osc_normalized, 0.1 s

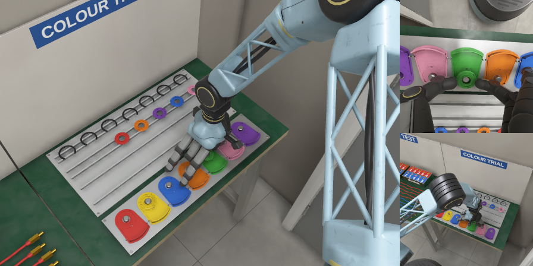R 625 -234 15, 0 3 -100, -14 99 3, 35, tips 0 -31 158, 30 119 162, 0 28 160, -30 119 162. Camera 186 172 951, 44 -38 -81, -58 -81 6

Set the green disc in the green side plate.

[0.003, -0.003, -0.008, 0.000, 0.000, 0.000, 0.57, 0.000, 0.000, 0.000, 0.000, 0.000, 0.000, 0.000, 0.000, 0.000, 0.000, 0.000, 0.000]
